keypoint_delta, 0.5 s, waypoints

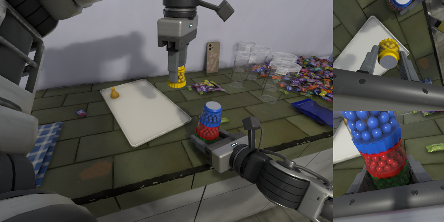R 116 330 311, -41 33 85, 90 0 43, 68. L 27 155 355, -1 100 1, -42 0 -91, 40. Base. Head 34 38. Camera 356, 0 61 79, 100 0 0

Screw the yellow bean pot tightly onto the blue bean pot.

R500500500505500502496500497 L580499457514500500490500499 E499500
